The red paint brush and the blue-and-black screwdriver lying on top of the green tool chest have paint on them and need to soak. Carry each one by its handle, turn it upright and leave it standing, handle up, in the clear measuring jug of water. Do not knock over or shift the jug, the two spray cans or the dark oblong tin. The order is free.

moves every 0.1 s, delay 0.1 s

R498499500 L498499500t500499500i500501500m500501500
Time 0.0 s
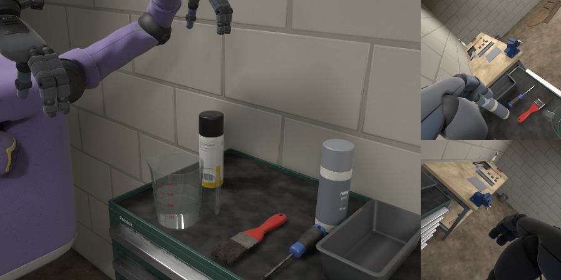C522 R441547401500600500572500430083t517489604i526592607m507592607e367518368 L500535494499600500428499569083t517511604i526408607m507408607e463544557

L503506496500500499500t500489501i500512500m500512500
L511519489500499498500
L518530483500499497500t500485501i500512500m500512500
L522537480501499496500t500488500i500511500m500511500
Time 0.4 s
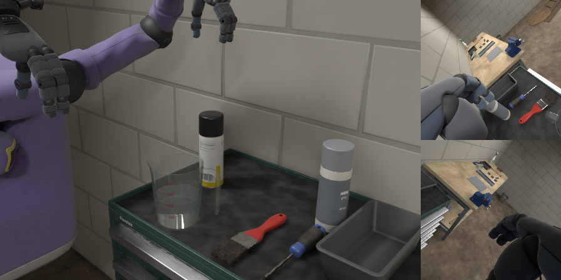C522 R441547401500600500572501430083t517489604i526592607m507592607e367518368 L504541491501600500427500569068t517501605i526418607m507418607e464546557

L523540479501499495500t500494501i500503500m500502500
L523540479500500495500t500485499i500510499m500506499
L524540478500500495500t500496500i500502500m500501500
L524541478500499495500t501486499i500510499m500505500
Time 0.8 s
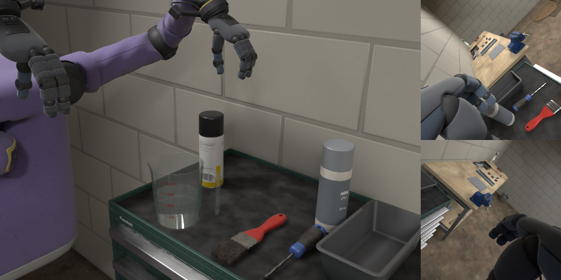C522 R441547401499600500572501430083t517489604i526592607m507592607e367519368 L515559481507600501427504568047t517489606i526426606m507426606e468553556

L524540478500499495500t500504500i500501500m500501500
L524540478500499495500i500501500m500501500
L524540478500499495500
L524540477500499495500
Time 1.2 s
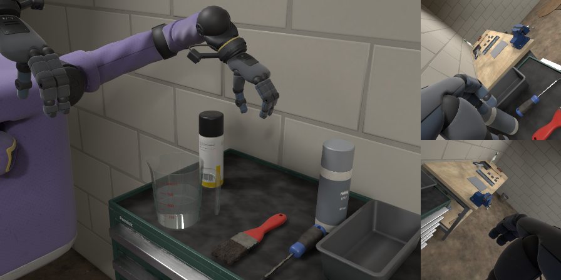C522 R441547401500600500572501430083t517489604i526592607m507592607e367518368 L526578472514599503426509567044t517488606i526429606m507429606e470552553

L524540477500499495500t500502500
L524540477500499495500
L524540477499499496500
L524540477499500496500
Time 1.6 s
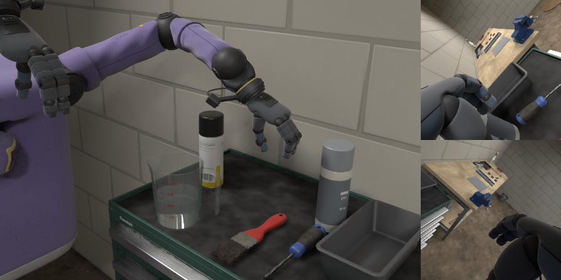C522 R441547401500600500572500430083t517489604i526592607m507592607e367518368 L537596462520598504426513566047t517491606i526429606m507429606e475544543

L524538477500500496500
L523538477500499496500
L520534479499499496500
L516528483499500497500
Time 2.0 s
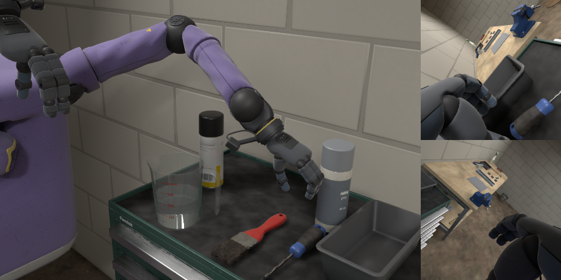C522 R441547401500600500572501430083t517489604i526592607m507592607e367518368 L548614453525597504426516566047t517491606i526429606m507429606e482543526

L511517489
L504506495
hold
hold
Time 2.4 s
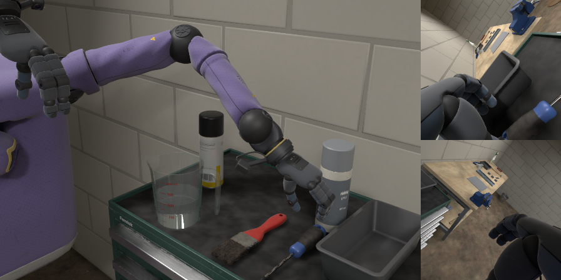C522 R441547401499600500572501430083t517489604i526592607m507592607e367518368 L553621449527596504427518566047t517491606i526429606m507429606e486548517

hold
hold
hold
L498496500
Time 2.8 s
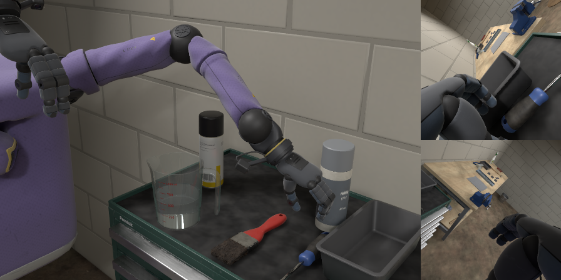C522 R441547401499600500572501430083t517489604i526592607m507592607e367518368 L553621449527596504427518565047t517491606i526429606m507429606e486548518

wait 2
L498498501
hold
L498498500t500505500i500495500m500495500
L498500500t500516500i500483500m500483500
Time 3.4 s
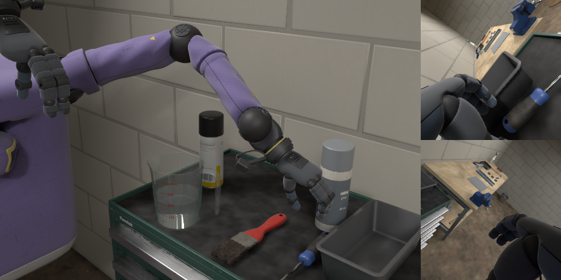C522 R441547401499600500572501430083t517489604i526592607m507592607e367518368 L553620449527596504427518565047t517491606i526429606m507429606e486547518

L498502500t500519499i500480500m500480500
L498504500500501500500t500515498m500485500
L498505500
L498508500499502500500
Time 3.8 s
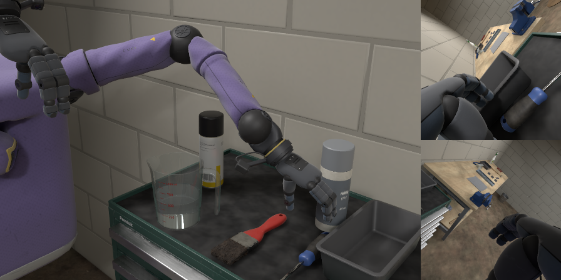C522 R441547401499600500572501430083t517489604i526592607m507592607e367518368 L552622449527596503427518566082t517508605i526411607m507411607e486548518

L498510500m500499500
L499511500499502500500
L498511499499502500500
L498509499499502500500
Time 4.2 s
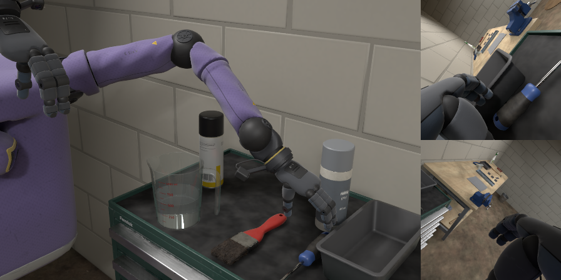C522 R441547401499600500572501430083t517489604i526592607m507592607e367518368 L552627449527596502429519568083t516511604i526408607m507408607e487551517

L499507500499502500500e502503493
L498505500
L498503500
L498501500
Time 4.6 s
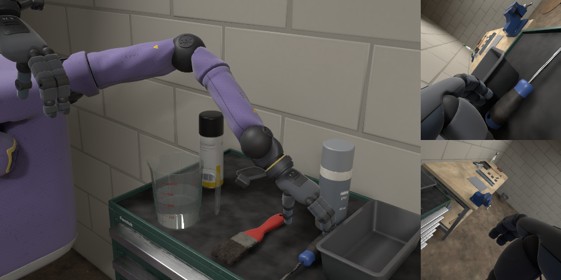C522 R441547401499600500572501430083t517489604i526592607m507592607e367519368 L553631449527596500431520569083t516511604i526408607m507408607e487553516

hold
hold
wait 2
L497498499
hold
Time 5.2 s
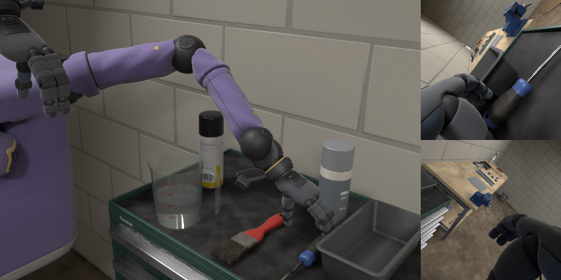C522 R441547401499600500572501430083t517489604i526592607m507592607e367519368 L552631449527596500430519569083t516511604i526408607m507408607e487554516

hold
hold
L500503500499500501500
L501507499
L501509498
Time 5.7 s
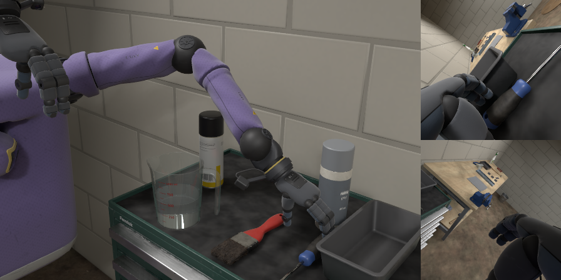C522 R441547401500600500572501430083t517489604i526592607m507592607e367519368 L552632449526597499430519569083t517511604i526408607m507408607e487554516

L501508497e503505488
L500507497e502501487
L500506497500501501500e502499483
L499507498502500503500
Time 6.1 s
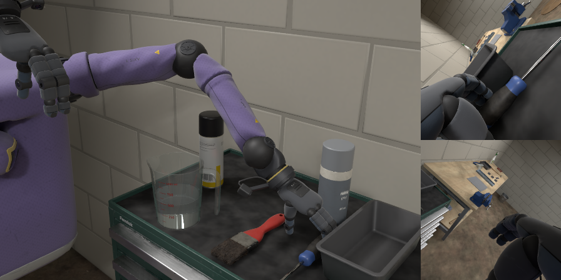C522 R441547401499600500572501430083t517489604i526592607m507592607e367518368 L554636447526597499430520569083t517511604i526408607m507408607e488556512

L499504499504499504500
L498504499505499504500t502499501
L499502500504499503500t502490502i500505500m500505500
L499501501502498502500
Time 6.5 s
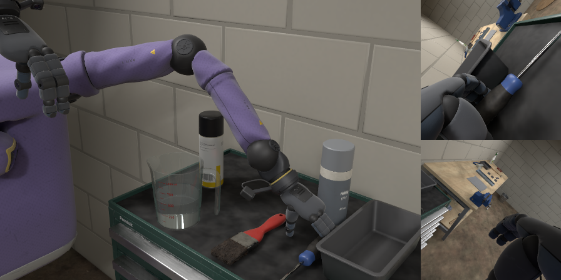C522 R441547400499600500572501430083t517489604i526592607m507592607e367518368 L554638447520598504429512569083t514512604i526408607m507408607e488551502

L499499501500497500500t502494502
L499499500499497500500t502494502i500505500m500505500
L499500500500497500500t502496501i500505500m500505500
L499499500500497499500i500505500m500505500
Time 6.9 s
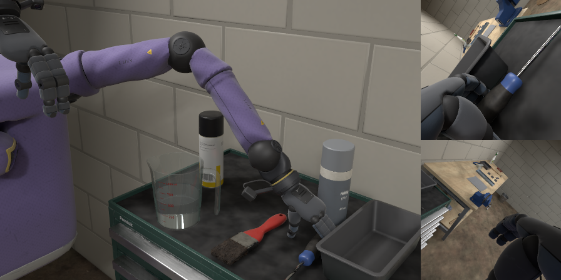C522 R441547401500600500572501430083t517489604i526592607m507592607e367518368 L554638447518598506426510567078t515507605i526413607m507413607e487549498

L499499500500496499500i500505500m500505500
L499500501500496500500i500505500m500505500
L498500500499497500500t502499501i500505500m500505500
L498500500499498499500t502501500i500505500m500505500
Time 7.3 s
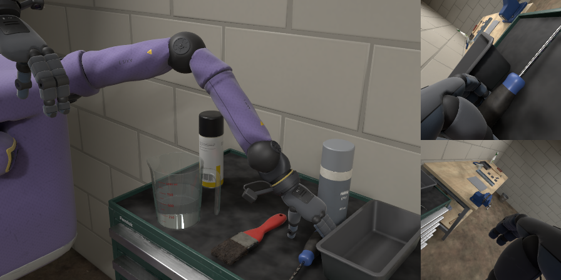C522 R441547401500600500572501430083t517489604i526592607m507592607e367518368 L554638447518598507423509563071t514506605i526420607m507420607e487549498

L499500500499497498500i500505500m500505500
L499500500499497498500i500505500m500505500
L498499501498497498500i500505500m500505500
L497499500498497498500i500505500m500505500
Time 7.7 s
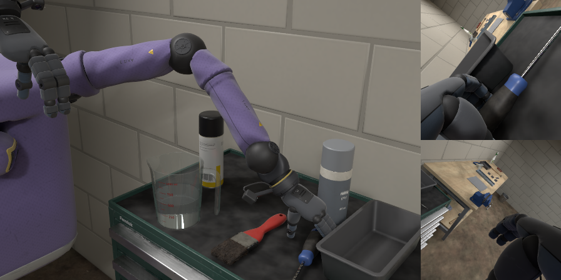C522 R441547401499600500572501430083t517489604i526592607m507592607e367518368 L554638447519598507421511560067t514508605i526425607m507425607e488550500

L498499500498497498500i500505500m500505500
L498499500499497498500i500505500m500505500
L498499500499497498500i500505500m500505500
L498499500498497498500i500505500m500505500
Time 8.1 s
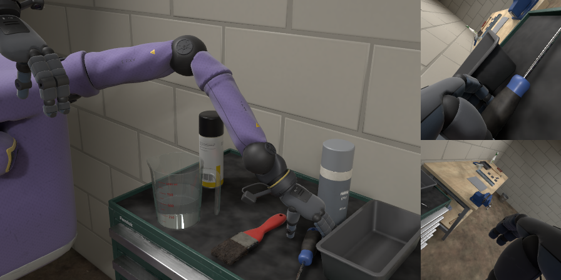C522 R441547401499600500572501430083t517489604i526592607m507592607e367518368 L554638447521597506419514557062t513508605i526431607m507431607e488552503

L498499500498497498500i500505500m500505500
L498499500499497498500i500505500m500505500
L498499500499498498500i500505500m500505500
Li500505500m500505500
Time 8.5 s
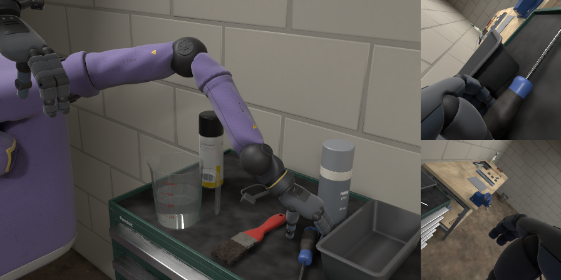C522 R441547401500600500572501430083t517489604i526592607m507592607e367518368 L554637447524597506417517553056t513508605i526437607m507437607e488553504

Li500505500m500505500
Li500505500m500505500
Li500505500m500505500
Li500505500m500505500
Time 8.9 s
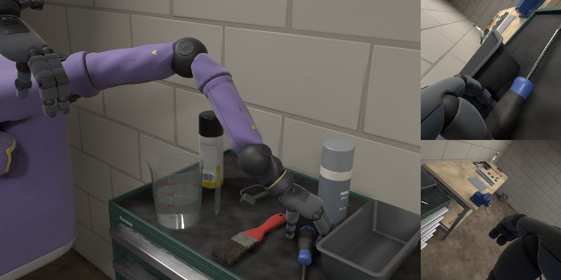C522 R441547401500600500572501430083t517489604i526592607m507592607e367518368 L554637447524597505417518553050t513509605i526443607m507443607e488553505

Li500505500m500505500
Li500506500m500506500
Li500506500m500506500
Li500506500m500506500
